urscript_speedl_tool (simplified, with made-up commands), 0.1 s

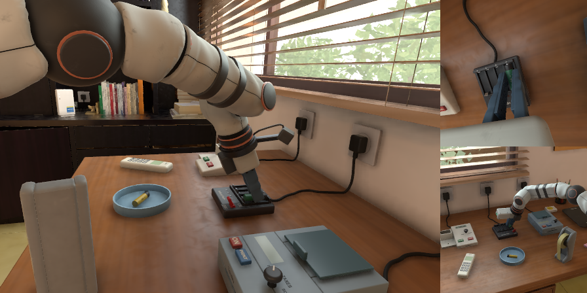R 84 240 509, 37 91 19, 25 10 -96, 12. Camera 283, 1 27 96, 100 -4 0

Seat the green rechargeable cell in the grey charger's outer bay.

speedl(in_tool([0.000, 0.000, 0.000, 0.00, 0.00, 0.00]), a=5)
rq_move(254)
